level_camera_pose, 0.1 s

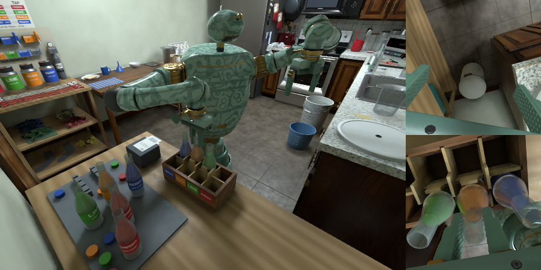R -24 428 598, 0 100 0, -78 0 62, 25. L 385 266 722, 0 100 0, 94 0 34, 110. Base. Camera 615, 0 55 83, 100 0 0
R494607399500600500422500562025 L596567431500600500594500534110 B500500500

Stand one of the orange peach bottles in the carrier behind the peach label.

R494609400500600500422500562016 L596566431
